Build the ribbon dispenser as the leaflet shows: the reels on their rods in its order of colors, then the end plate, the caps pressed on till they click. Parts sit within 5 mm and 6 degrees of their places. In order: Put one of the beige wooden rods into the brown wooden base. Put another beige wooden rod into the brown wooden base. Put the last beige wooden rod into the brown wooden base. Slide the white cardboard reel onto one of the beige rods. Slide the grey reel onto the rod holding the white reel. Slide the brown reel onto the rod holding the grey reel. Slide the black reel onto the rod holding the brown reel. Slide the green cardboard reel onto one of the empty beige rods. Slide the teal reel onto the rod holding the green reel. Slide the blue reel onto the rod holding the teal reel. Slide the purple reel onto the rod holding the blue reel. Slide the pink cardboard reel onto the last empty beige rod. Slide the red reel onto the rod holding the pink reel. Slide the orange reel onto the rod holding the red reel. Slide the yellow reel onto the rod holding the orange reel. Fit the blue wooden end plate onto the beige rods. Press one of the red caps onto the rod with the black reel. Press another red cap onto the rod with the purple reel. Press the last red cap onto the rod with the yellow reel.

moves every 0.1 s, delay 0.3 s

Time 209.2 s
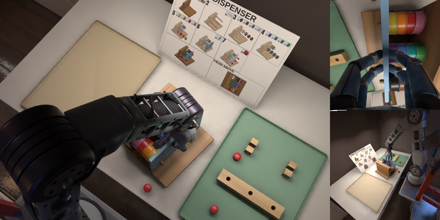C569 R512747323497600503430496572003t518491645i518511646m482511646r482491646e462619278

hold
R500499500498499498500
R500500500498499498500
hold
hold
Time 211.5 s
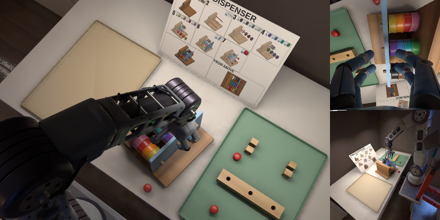C569 R513735322503600500434502575044t518470646i518530647m482530647r482470646e454617272

R514508476499519493500
R514510476500519494500
R514511476500518494500
R514512477500518493500
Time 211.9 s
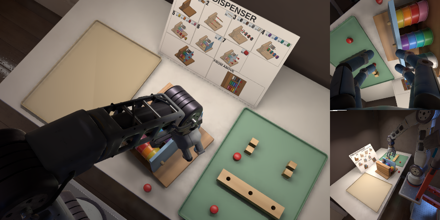C569 R518732314511599498455507589045t518470646i518530647m482530647r482470647e451616268

R514513477500518493500
R514514478500518493500
R513515478499519493500
R513514479499519493500
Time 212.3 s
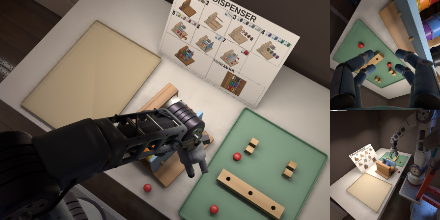C569 R524737303518598494481510598045t518470646i518530647m482530647r482470647e452616268

R513515479500519494500
R513516479500518494500
R513516479500518493500
R512516480500518493500
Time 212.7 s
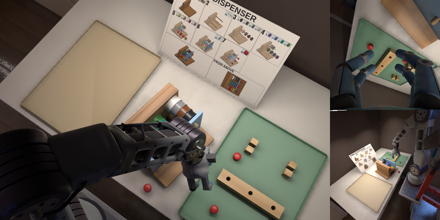C569 R530743294525596487509511599045t518470646i518530647m482530647r482470647e456617269

R512517480500519493500
R512518480500519494500
R512518480500519494500
R512518481499519494500
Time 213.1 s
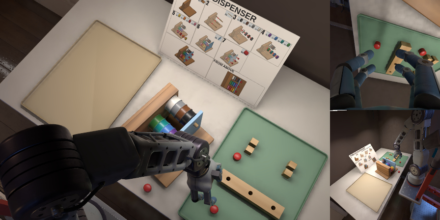C569 R536749285530593480535508593045t518470646i518530647m482530647r482470647e463618271

R511518483499517494500
R509517486500515494500
R506512490500511495500
R503508494500507497500
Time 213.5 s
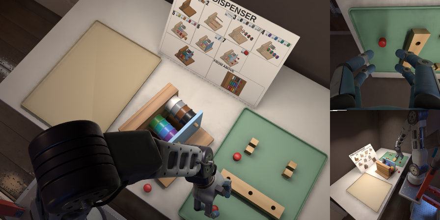C569 R541757277531591472559505580045t518470646i518530647m482530647r482470647e474621274

hold
R500502500
hold
R500500500
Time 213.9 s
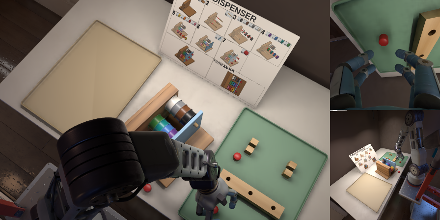C569 R544762272532588466572500569045t518470646i518530647m482530647r482470647e481625276

hold
hold
R501506499t500503500i500496500m500496500r500504500
R501512498t500505500i500495500m500495500r500505500
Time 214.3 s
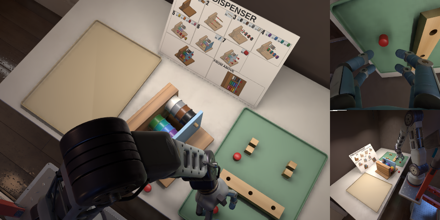C569 R544762272532588466572500569045t518470646i518530647m482530647r482470647e481625276

R501520497i500495500m500495500r500505500
R500524497t500505500i500495500m500495500r500505500
R500521498t500504500i500495500m500495500r500505500
R499513500t500504500i500495500m500495500r500505500
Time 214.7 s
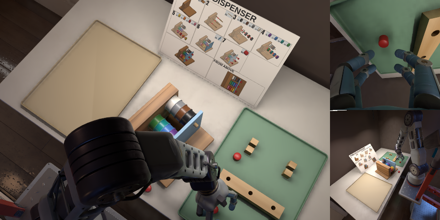C569 R544765272532588466572500569039t518472646i518528647m482528647r482472647e484626277

Rt500504500i500495500m500495500r500505500
Rt500504500i500495500m500495500r500505500
R500500500t500504500i500495500m500495500r500505500
Rt500499500i500499500m500495500r500505500
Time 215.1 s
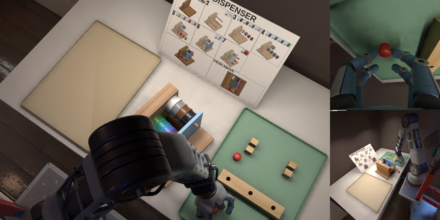C569 R544773271533588466572500569028t518478646i518522647m482522647r482478647e491630279

Rt500499500m500495500r500505500
Rm500495500r500505500
Rt500503499i500494498m500497499r500503499
R500496499t500510497i500485495m500489495r500511495
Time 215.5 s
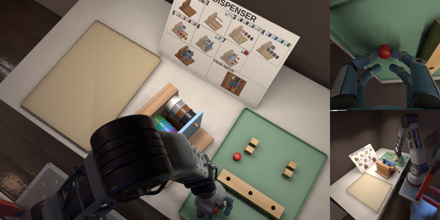C569 R544773271533588466572500569024t518479647i518519647m482516647r482484647e491630280

R501491500t500516494i500478491m500482491r500518491
R502484504498500501500
R503480511496500503500m500489495r500511495
R503481521494501508500t500514495i500481492
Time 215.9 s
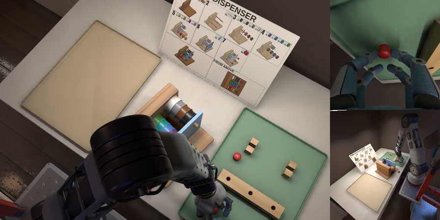C569 R544772271533588466572500569021t518480646i518517646m482507644r482493644e490629279

R502485529494502513500i500481493m500490496r500510496
R500489534496503517500m500490495r500510495
R499491534500504518500
R499493532505505519500t500513496i500482493m500491496r500509496
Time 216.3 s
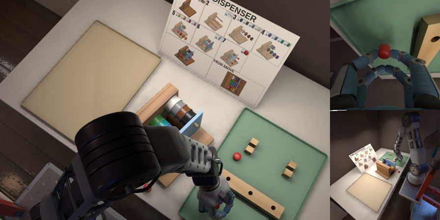C569 R545765275528588462572507569019t518481646i518516646m482506643r482494643e486628280

R499493528508506518500i500483493m500492496r500508496
R500494524511506517500t500512496i500484494
R500495521512505516500t500511496i500485495m500493497r500507497
R501495518514505516500t500510496i500486495m500495498r500505498
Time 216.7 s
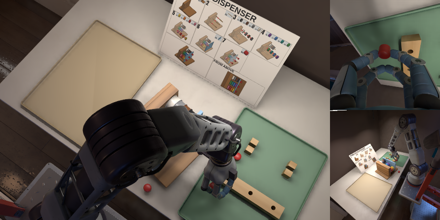C569 R544761289503592460572526565020t519481646i518517646m482506643r482494643e489631286

R500495517514504515500i500487495m500496498
R501495516515504514500t500509497i500488496r500504499
R500497515516504513500m500496498
R500497514516504512500
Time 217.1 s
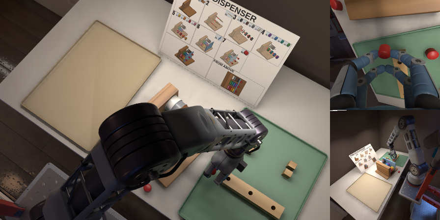C569 R542758300476595480569532565020t519481647i518517646m482506644r482494644e496635285

R499497513516503512500r500504498
R499496513517503511500t500509497i500489496m500497499r500503498
R499497512518503510500t500508497
R499497513518503510500
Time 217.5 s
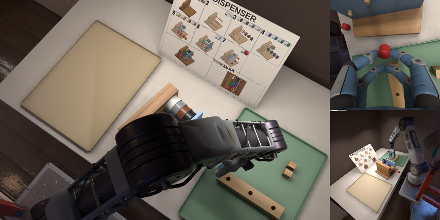C569 R542757306460592499567530568020t519481647i518517646m482506644r482494644e501637282

R499498512518503510500
R498498512518504509500
R497498512519504508500t500510496i500488496m500496498r500504498
R497498512519504508500
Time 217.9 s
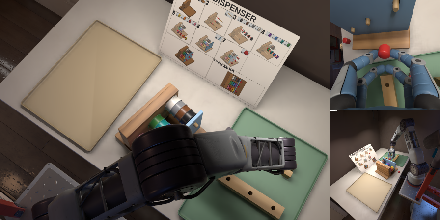C569 R541755313448582522566522572020t519481647i518517646m482507644r482494644e507641279

R497498511518504508500
R496499510517504507500i500486496m500495498r500505498
R496499509516504506500t500510496i500486495m500494497r500506497
R497500506512504504500
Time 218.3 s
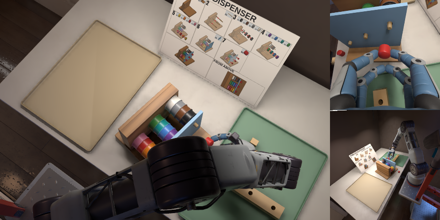C569 R540753319440566545567511573020t519481646i518517647m482506644r482494644e513645276

R498500503507503503500
Ri500485494
R500500501501500501500t500511496m500493497r500507497
hold
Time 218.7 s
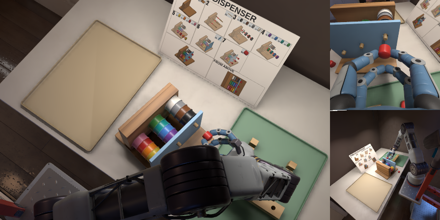C569 R539752323438550561571501571020t519481646i518517647m482506643r482494643e517650274

Rt500512496i500484494
hold
R499500501
R497501504501499500500i500485494
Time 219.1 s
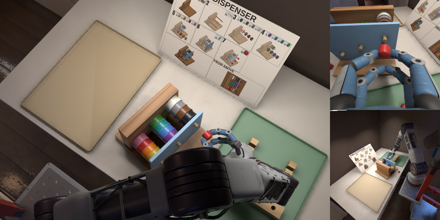C569 R538752323438547563572500570020t519481646i518517646m482506643r482494643e518651273

R494502507
R492503509501499501500
R491502510501499501500
R492502510t500511496i500486495m500494498r500506498
R492501509500499501500
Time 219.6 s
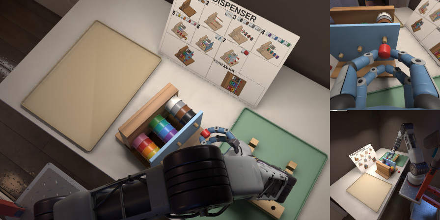C569 R537753325437546563571500571020t519481646i518517646m482506643r482494643e518651274

R493500507
R493500507
R494500507t500510496i500487495m500495497r500505497
R494500507i500487496m500495498r500505498
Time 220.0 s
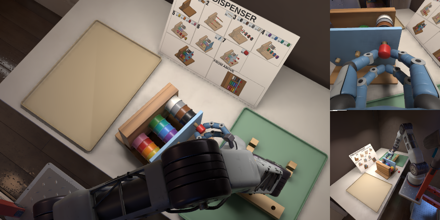C569 R533753329436545562570500572020t519481646i518517646m482506644r482494644e518651277

R494500506
R495500504
R496500503i500486495m500494497r500506497
hold
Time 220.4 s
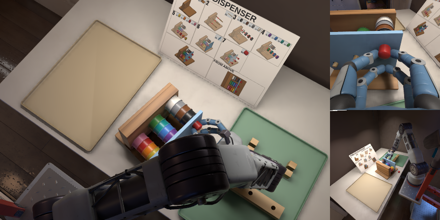C569 R531753332436545562570500572020t518481646i518517647m482506644r482494644e517650279

hold
Rt500510497i500485495m500493497r500507497
Rt500511496i500484494
Rt500508497i500488496m500494497r500506497
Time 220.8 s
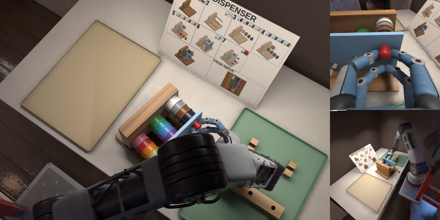C569 R530753332436545562570500572019t518482646i518517646m482506644r482494644e516650279

R499500501t500503499i500496499m500498499r500502499
R500500500t500499500i500501500m500501500r500499500
R500501500
Rt500499500i500501500m500501500r500499500
Rt500499500m500501500r500499500
Rt500497500i500503500m500503500r500497500
Rt500493500i500507500m500510501r500490501
